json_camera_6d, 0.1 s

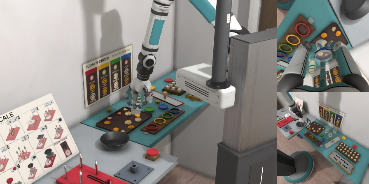R -7 59 1958, -19 84 50, -75 -45 48, 51, tips 0 -20 147, 21 -7 148, 20 29 148, -26 37 148, -31 -10 148. Base. Camera 971, -1 -92 -40
{"arm": {"position": [-0.007, 0.059, 1.958], "rotation": [-0.630, 0.290, -0.721, -0.754, -0.452, 0.477], "gripper": 0.051, "thumb": [0.000, -0.020, 0.147], "index": [0.021, -0.007, 0.148], "middle": [0.020, 0.029, 0.148], "ring": [-0.026, 0.037, 0.148], "little": [-0.031, -0.010, 0.148]}, "base": [0.000, 0.000, 0.000]}

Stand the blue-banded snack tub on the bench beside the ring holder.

{"arm": {"position": [-0.004, 0.055, 1.952], "rotation": [-0.628, 0.297, -0.719, -0.756, -0.454, 0.473], "gripper": 0.036, "thumb": [0.000, -0.012, 0.143], "index": [0.020, -0.006, 0.148], "middle": [0.017, 0.023, 0.146], "ring": [-0.023, 0.030, 0.146], "little": [-0.028, -0.009, 0.147]}, "base": [0.000, 0.000, 0.000]}
